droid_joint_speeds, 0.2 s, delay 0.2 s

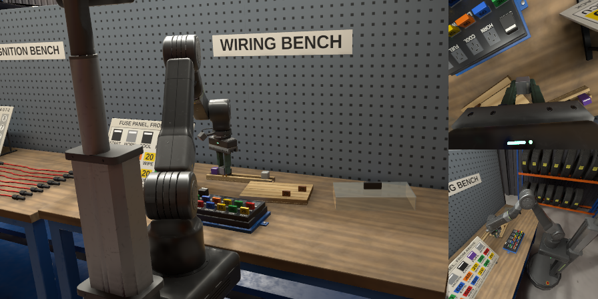R joints -22 48 72 0 59 44, 618 158 116, 1 0 -100, 36 93 0, 27. Torso joints 541. Base. Camera -820 -650 659, 84 47 -27, 47 -88 -6

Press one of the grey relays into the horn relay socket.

[-0.04, -0.23, 0.44, 0.01, -0.18, 1.47, 0.86, 0.000, 0.000, 0.000, 0.00]
